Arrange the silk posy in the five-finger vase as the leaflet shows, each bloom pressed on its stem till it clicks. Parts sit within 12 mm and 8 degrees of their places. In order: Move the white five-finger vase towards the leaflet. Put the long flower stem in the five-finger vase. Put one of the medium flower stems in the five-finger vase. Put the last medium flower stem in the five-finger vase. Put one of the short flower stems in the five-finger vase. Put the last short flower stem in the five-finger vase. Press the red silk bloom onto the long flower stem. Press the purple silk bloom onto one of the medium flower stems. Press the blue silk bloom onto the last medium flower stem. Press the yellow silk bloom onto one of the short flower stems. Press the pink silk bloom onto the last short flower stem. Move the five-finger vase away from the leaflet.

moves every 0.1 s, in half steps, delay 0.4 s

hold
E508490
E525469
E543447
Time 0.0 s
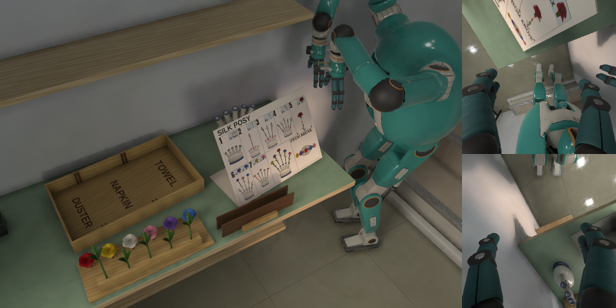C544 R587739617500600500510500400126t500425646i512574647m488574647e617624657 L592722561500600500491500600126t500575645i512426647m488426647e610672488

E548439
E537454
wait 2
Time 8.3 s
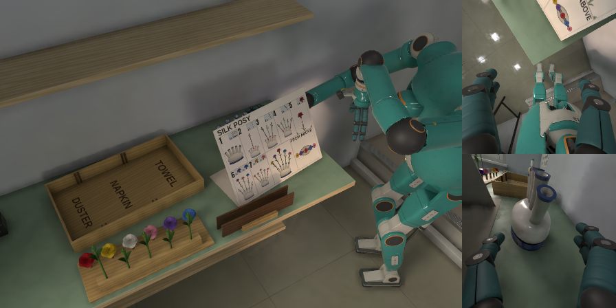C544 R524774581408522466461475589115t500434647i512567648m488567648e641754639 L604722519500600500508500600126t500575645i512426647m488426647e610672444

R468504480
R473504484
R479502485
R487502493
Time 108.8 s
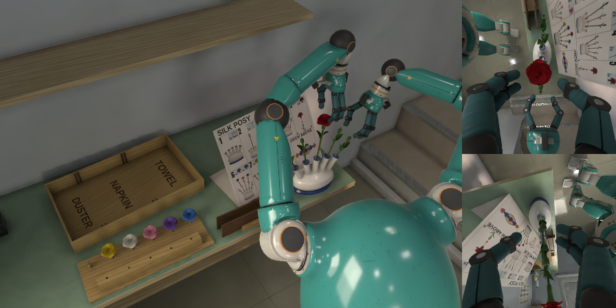C544 R606730523461590483534497406056t500462646i512536646m488536646e687688487 L577700507497600495469504595060t500539645i512462647m488462646e526670464

R506440531511508470500 L500502500
R504462522508506482500
R501484512504502491500
hold
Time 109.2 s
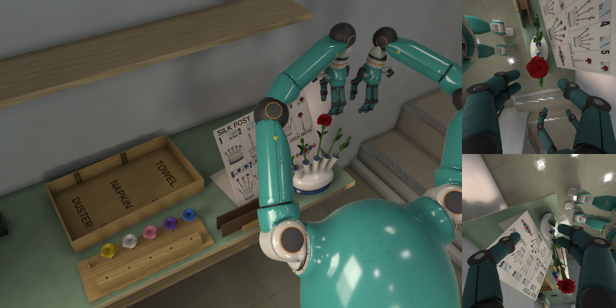C544 R608710533488599495526498403059t500461645i512537646m488537646e671675489 L576694507500600500477500597060t500539645i512462647m488462646e525667462

R500500500
hold
hold
B500503507
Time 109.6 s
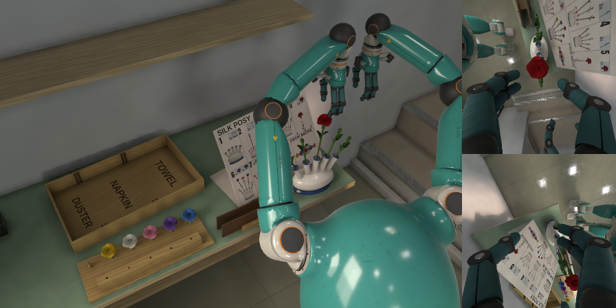C544 R609702537500600499523500403059t500461645i512537646m488537646e660670489 L576695507500600500477500597060t500539645i512462647m488462646e525667462

B499507519
B498512532
B497517544
B496522555
B495525564
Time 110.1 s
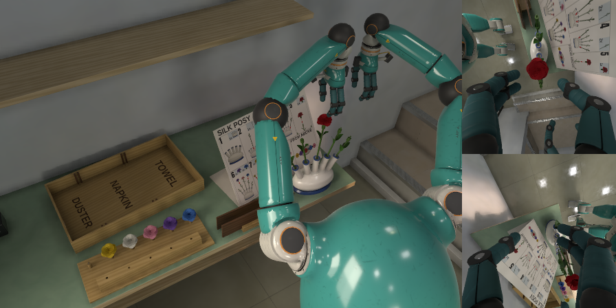C544 R607702538500600500524500403059t500461645i512537646m488537646e659670490 L575695507499600500476500597060t500539645i512462647m488462646e524667462

B495527570
B495528574
B494528575
B494528574
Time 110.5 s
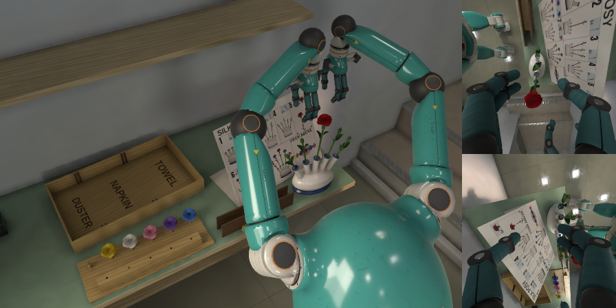C544 R578703535500600499538500407059t500461645i512537646m488537646e639670494 L551695500500600500462500593060t500539645i512462647m488462646e510667450

B495526570
B496524564
B496521555
B497517544
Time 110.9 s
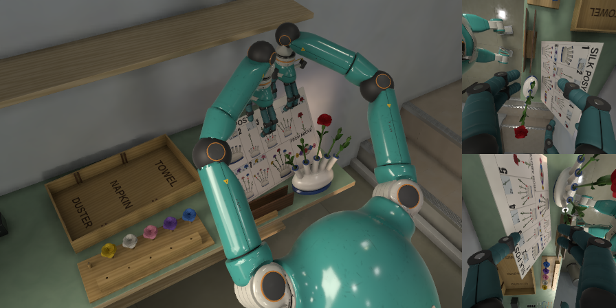C544 R535703522500600499557499418059t500461645i512537646m488537646e605670496 L516695482500600500443500582060t500539645i512462647m488462646e488667424

B498512532
B499507520
hold
hold
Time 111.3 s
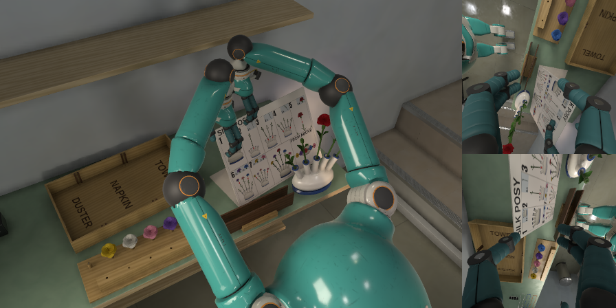C544 R503703505500600500571499430059t500461645i512537646m488537646e574670492 L491695462500600500429500570060t500539645i512462647m488462646e473667399

hold
hold
hold
hold
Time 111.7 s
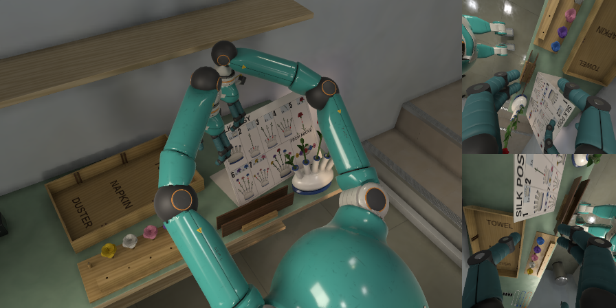C544 R495702499500600500575500434059t500461645i512537646m488537646e564670489 L485695456500600500425500566060t500539645i512462647m488462646e470667389

hold
R494512493500504500500 L492514499500502500500
R486528486500506500500 L481532499500504500500
R477550476500510500500 L467556498500508500500
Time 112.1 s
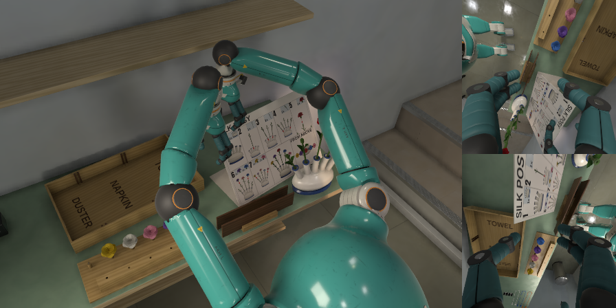C544 R495702499500600500575500434059t500461645i512537646m488537646e564670489 L486695456500600500425500567060t500539645i512462647m488462646e470667390

R469564469500516500500 L456572498500512500500
R462580464500520500500 L448588497500514500500
R458588458500520500500 L443596498500514500500
R457592456500522500500 L441600497500514500500
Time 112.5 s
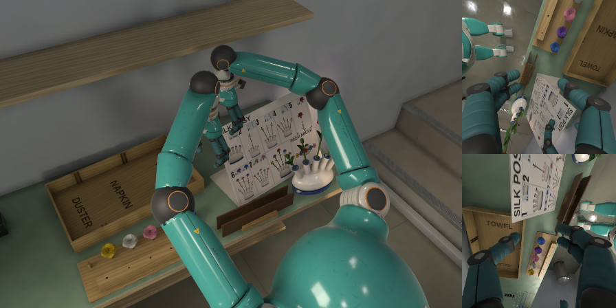C544 R494705498500600500573500432059t500461645i512537646m488537646e564671490 L484698456500600500426500568060t500539645i512462647m488462646e467669389

R457590456500522500500 L441600497500516500500
R461580462499520502500e466518494 L441602497500516500500
R467568468499516502500 L439602496500514500500
R477548476499512502500 L441600497500514500500
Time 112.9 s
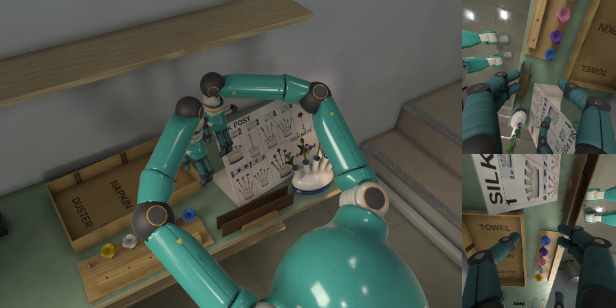C544 R485724489500600500562500421059t500461645i512537646m488537646e560676491 L472719456500600500434500575060t500539645i512462647m488462646e456678385

R487532484500508500500 L443598498500516500500
R494514493 L448588497500514500500
L456576496502510501500
L473556498502506501500
